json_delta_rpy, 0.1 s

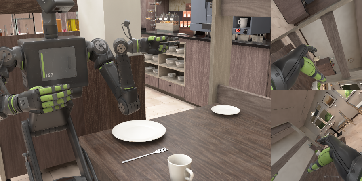R 545 -112 288, 4 99 15, 98 -7 17, 96, tips 15 -12 123, 21 106 124, 4 106 125, -13 107 122, -28 104 102. L 386 423 384, 85 50 16, 47 -86 21, 96, tips 15 11 123, 24 -104 125, 6 -105 125, -10 -40 68, -22 -39 61. Camera 1435 -351 524, -84 47 -27, 50 87 -3

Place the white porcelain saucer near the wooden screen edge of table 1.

{"left": {"position": {"x": 0.4, "y": 4.4, "z": -6.4}, "rotation": {"roll": 0.5, "pitch": 2.5, "yaw": -0.2}, "grip": 0.79, "thumb": {"thumb_x": 0.1, "thumb_y": -2.6, "thumb_z": 0.3}, "index": {"index_x": -0.1, "index_y": 1.2, "index_z": -0.1}, "middle": {"middle_x": 0.0, "middle_y": 1.5, "middle_z": 0.0}}}
